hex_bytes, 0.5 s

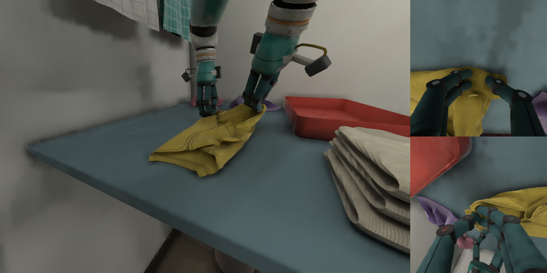R 126 53 338, 3 85 53, -72 39 -58, 0, tips 0 -6 146, 12 6 147, -12 5 148. L 18 103 439, 10 99 -4, 41 -1 91, 22, tips 0 20 146, 12 -19 147, -12 -19 147. Base. Head 17 23. Camera 123, 0 39 92, 100 0 0

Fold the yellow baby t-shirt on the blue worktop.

8988518888BB7B05DEFFF800800800800800800800800800800800800800800800D1E800801801800800800800800800800800800800800
